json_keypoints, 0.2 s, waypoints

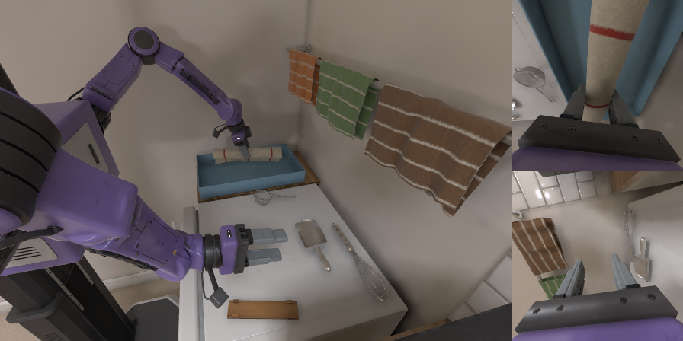R 535 -228 227, 98 1 -17, -17 0 -98, 50. L 569 331 137, 28 5 -96, 22 97 12, 41. Base. Camera 430 -536 644, 16 81 -57, 98 -22 -2
{"right": {"points": [416.4, -229.4, 247.3, 540.6, -228.3, 260.9, 528.5, -228.6, 192.1]}, "left": {"points": [535.3, 324.5, 251.8, 575.4, 360.8, 140.4, 561.9, 301.3, 133.1]}, "base": [0.0, 0.0, 0.000]}

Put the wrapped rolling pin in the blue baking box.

{"right": {"points": [416.2, -229.7, 247.3, 540.5, -228.7, 261.0, 528.4, -228.8, 192.2]}, "left": {"points": [562.3, 356.3, 243.3, 598.1, 394.1, 132.2, 591.6, 343.6, 124.8]}}
